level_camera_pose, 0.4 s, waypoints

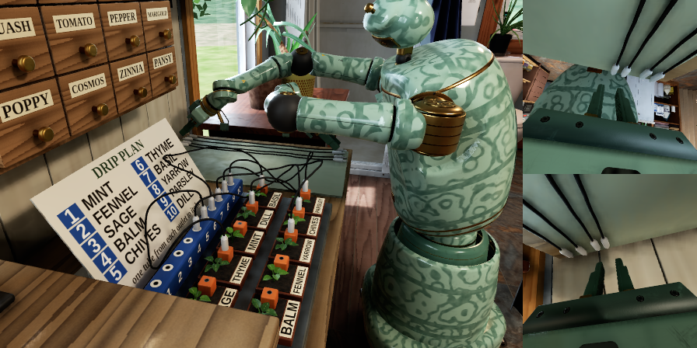R -264 424 1210, -70 68 19, -27 0 -96, 21. L 226 424 1073, 71 67 -20, 28 -1 96, 21. Base. Camera 463, 0 44 90, 100 1 0
R434606553430568519473500404021 L557606518571567480528499596021 B500500500

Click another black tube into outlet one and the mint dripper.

R437611551430568519473499404021 L554611519570568481527499596021
